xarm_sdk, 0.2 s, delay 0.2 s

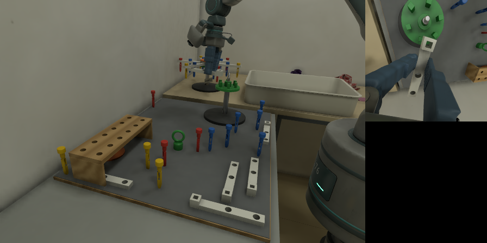R 546 -323 203, 6 13 -99, 45 88 14, 21. Base. Camera 485 648 409, 15 -90 -41, -98 -18 3
arm.set_servo_cartesian([546.4, -323.3, 203.4, 171.8, -0.1, 152.9])
arm.set_gripper_position(196)
base.move(0.0, 0.0, 0.0)

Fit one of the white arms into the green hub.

arm.set_servo_cartesian([542.5, -332.8, 196.4, 171.7, -0.2, 154.8])
arm.set_gripper_position(83)
base.move(0.2, 0.2, 0.0)
